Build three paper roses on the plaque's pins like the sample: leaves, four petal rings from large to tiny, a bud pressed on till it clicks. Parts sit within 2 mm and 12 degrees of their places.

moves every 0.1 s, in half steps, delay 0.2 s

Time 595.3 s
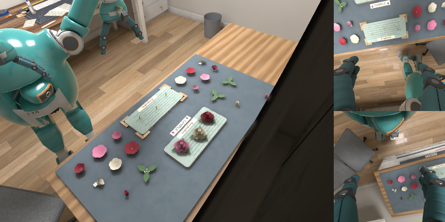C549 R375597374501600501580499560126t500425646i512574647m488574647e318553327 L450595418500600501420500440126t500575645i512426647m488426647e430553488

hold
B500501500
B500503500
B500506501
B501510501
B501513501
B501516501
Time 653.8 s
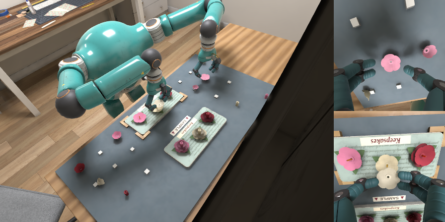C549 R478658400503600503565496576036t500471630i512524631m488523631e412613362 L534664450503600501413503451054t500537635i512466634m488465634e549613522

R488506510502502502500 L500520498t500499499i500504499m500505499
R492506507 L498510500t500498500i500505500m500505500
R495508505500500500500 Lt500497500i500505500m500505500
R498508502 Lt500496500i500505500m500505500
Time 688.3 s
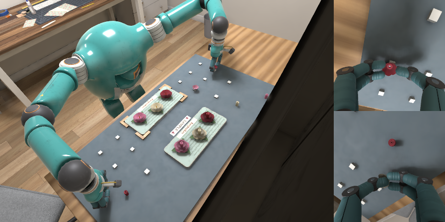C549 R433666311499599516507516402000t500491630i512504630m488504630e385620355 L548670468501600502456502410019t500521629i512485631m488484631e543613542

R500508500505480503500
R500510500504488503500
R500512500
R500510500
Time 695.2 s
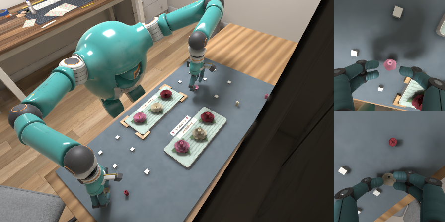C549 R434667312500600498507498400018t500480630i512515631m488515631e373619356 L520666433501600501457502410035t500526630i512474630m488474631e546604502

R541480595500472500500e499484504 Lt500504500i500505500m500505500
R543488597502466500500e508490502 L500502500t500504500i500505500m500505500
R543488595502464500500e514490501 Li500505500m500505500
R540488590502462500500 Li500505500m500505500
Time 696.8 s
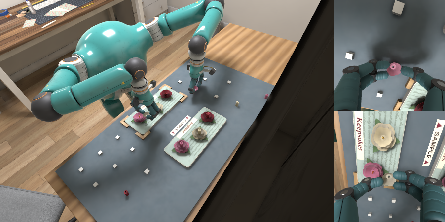C549 R466656386501600499588498452018t500480630i512515631m488515631e398610359 L520670432501600501456502410023t500532631i512492630m488492631e546605501

R517506536502492500500 Lt500498497i500504500m500504500
R507504516 Lt500498498i500504501
hold
R500502498500500498500
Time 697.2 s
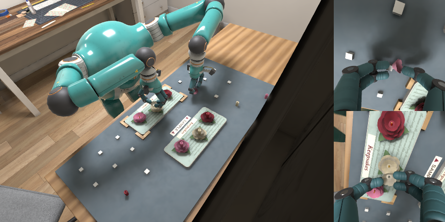C549 R472657400501600499593498464018t500480630i512515631m488515631e409609362 L520670433501600501456502410023t500533631i512493630m488493630e546605501

Lt500499500
hold
R500500500 Lt500503503i500501499
Lt500503502i500497499m500497500
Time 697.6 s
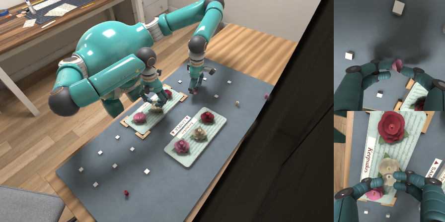C549 R473657400502600500593498464018t500480630i512515631m488515631e409609362 L520670433501600501456502410018t500531630i512496631m488496630e546605501

Lt500501501i500487501m500486501
Lt500498500i500478501m500481501
Lt500497498i500478500m500480500
Lm500485499
hold
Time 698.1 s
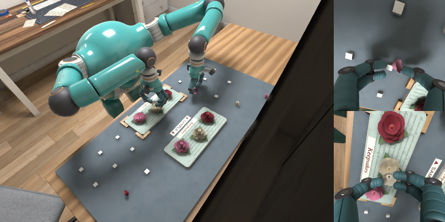C549 R473657400502600500593498464018t500480630i512515631m488515631e409609362 L520670433501600501456502410032t500532632i512483631m488483631e546605501

Lm500495500
hold
L500496500i500499500
L500492500
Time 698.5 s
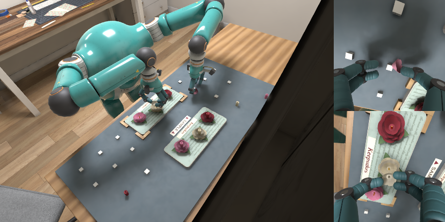C549 R473657400502600500593498464018t500480630i512515631m488515631e409609362 L520670433501600501456502410042t500530630i512472630m488472630e546605501

L500484500
L500478500
L500476500
L500478500
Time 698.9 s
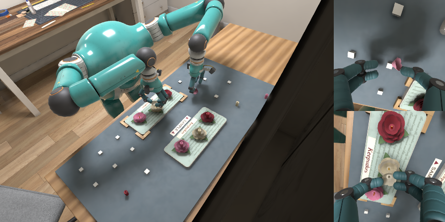C549 R473657400502600500593498464018t500480630i512515631m488515631e409609362 L520667433501600501456501410042t500530630i512471630m488471631e546604502

L500486500
hold
hold
L498496498502490498500t500497500i500501500m500502500
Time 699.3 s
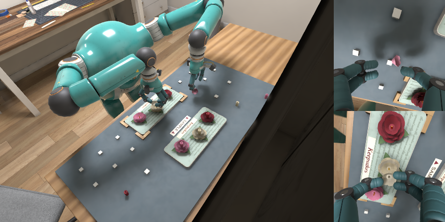C549 R473657400502600500593498464018t500480630i512515631m488515631e409609362 L520664433501600501456502410042t500530630i512471630m488471631e546603502

L497492493506480499500t500494500i500505500m500505500
L496494489508472500500
L496498489509468498500i500505500m500505500
L496502489509468498500t500498500i500505500m500504500
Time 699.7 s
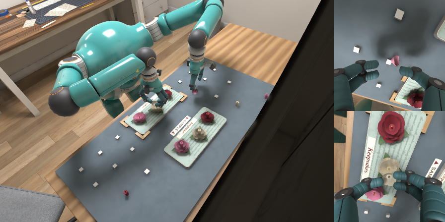C549 R473657400502600500593498464018t500480630i512515631m488515631e409609362 L520662432501600504465504406036t500527630i512473630m488474631e545602500

L498504491511470498500
L499510494509472498500t500498500m500502500e491492476
L499512496506476499500t500501499i500501500
L498506498504486499500t500500499m500501500
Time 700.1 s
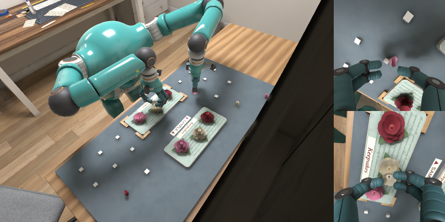C549 R473657400502600500593498464018t500480630i512515631m488515631e409609362 L519663430501599512488512401029t500524630i512478630m488478631e544601494

hold
L500500500500500500500t500499500i500501500m500501500
hold
L500502500t500498500i500500501
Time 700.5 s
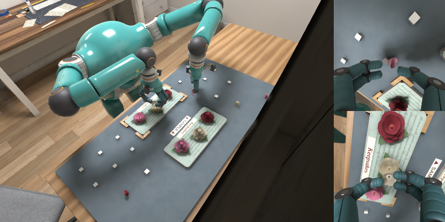C549 R473657400502600500593498464018t500480630i512515631m488515631e409609362 L519664429501599514497514401028t500524629i512479630m488479630e543600492

L500510500
L502518502i500499500m500499500
L501524504
L501526504
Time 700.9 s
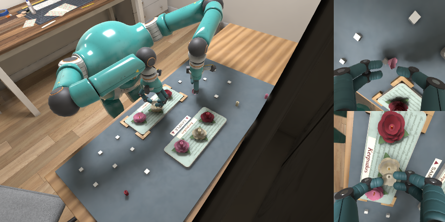C549 R473657400502600500593498464018t500480630i512515631m488515631e409609362 L519666429500599514497514401026t500522629i512479631m488480630e543601492

L499522504
L500514502
hold
hold
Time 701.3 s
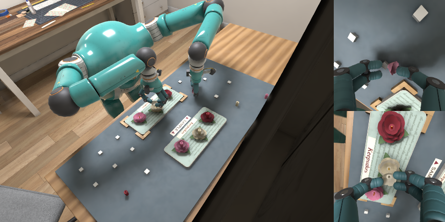C549 R473657400502600500593498464018t500480630i512515631m488515631e409609362 L519670430500599514497514401026t500522629i512479630m488479630e544603492

hold
Lt500495500i500505500m500505500
hold
Li500505500m500505500
Lt500497500i500505500m500505500
Li500505500m500505500
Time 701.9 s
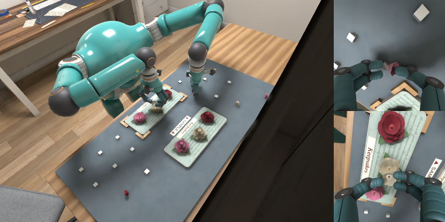C549 R473657400502600500593498464018t500480630i512515631m488515631e409609362 L519671430500599514497514401022t500520629i512480630m488480630e544603492

Lt500498500i500505500m500505500
Lt500497500i500505500m500505500
Lt500497500i500505500m500505500
Lt500496500i500505500m500505500
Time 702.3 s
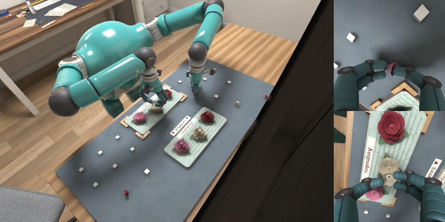C549 R473657400502600500593498464018t500480630i512515631m488515631e409609362 L519671430500599514497514401013t500516629i512486631m488486631e544603492

Lt500496500i500505500m500505500
Lt500496500i500505500m500505500
Lt500496500
Lt500496500
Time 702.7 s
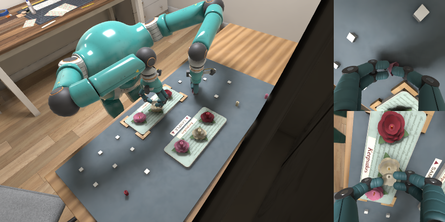C549 R473657400502600500593498464018t500480630i512515631m488515631e409609362 L519671430500599514497514401003t500512629i512492631m488492631e544603492

L500490500t500496500
L502476500498500500500t500500499i500501499m500501499
L514464503490500500500
L527460506479500502500
